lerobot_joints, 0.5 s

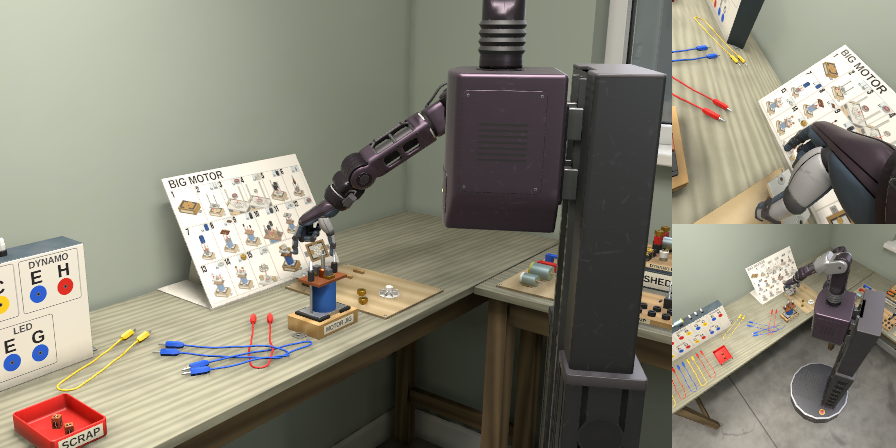R joints 54 88 -88 102 56 -23 36, 414 -422 112, -1 1 -100, 100 1 -1, 47, tips 13 -2 104, 13 80 105, 5 36 62, -9 34 55, -19 33 49. Torso joints 750. Base. Camera 84 1118 599, 17 -95 -26, -98 -18 0
{"j1.pos": 54.2, "j2.pos": 87.8, "j3.pos": -88.3, "j4.pos": 101.8, "j5.pos": 56.1, "j6.pos": -23.4, "j7.pos": 36.0, "grip.pos": 58, "thumb_x.pos": 12.6, "thumb_y.pos": -1.5, "thumb_z.pos": 104.3, "index_x.pos": 12.7, "index_y.pos": 79.7, "index_z.pos": 105.2, "middle_x.pos": 5.1, "middle_y.pos": 36.4, "middle_z.pos": 62.2, "ring_x.pos": -8.6, "ring_y.pos": 33.8, "ring_z.pos": 55.3, "little_x.pos": -18.5, "little_y.pos": 33.4, "little_z.pos": 49.4, "t1.pos": 749.6, "forward.pos": 0.0, "left.pos": 0.0, "turn_left.pos": 0.0}

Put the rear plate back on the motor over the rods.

{"j1.pos": 54.7, "j2.pos": 80.9, "j3.pos": -92.1, "j4.pos": 89.5, "j5.pos": 36.4, "j6.pos": -32.1, "j7.pos": 76.8, "grip.pos": 58, "thumb_x.pos": 12.6, "thumb_y.pos": -1.4, "thumb_z.pos": 104.3, "index_x.pos": 12.8, "index_y.pos": 80.0, "index_z.pos": 105.4, "middle_x.pos": 5.1, "middle_y.pos": 35.7, "middle_z.pos": 61.7, "ring_x.pos": -8.6, "ring_y.pos": 33.7, "ring_z.pos": 55.3, "little_x.pos": -17.6, "little_y.pos": 33.6, "little_z.pos": 48.9, "t1.pos": 750.5, "forward.pos": 0.1, "left.pos": 0.1, "turn_left.pos": 0.0}
